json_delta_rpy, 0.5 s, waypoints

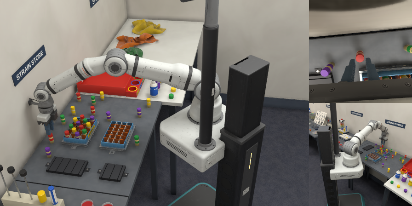R 571 539 79, 6 4 -100, 59 -81 1, 24. Base. Camera -846 1051 1190, 63 -52 -57, -66 -75 -4

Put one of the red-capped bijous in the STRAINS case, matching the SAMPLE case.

{"arm": {"position": {"x": 3.1, "y": 3.7, "z": -7.4}, "rotation": {"roll": 0.3, "pitch": -0.2, "yaw": 0.0}, "grip": 0.34}}
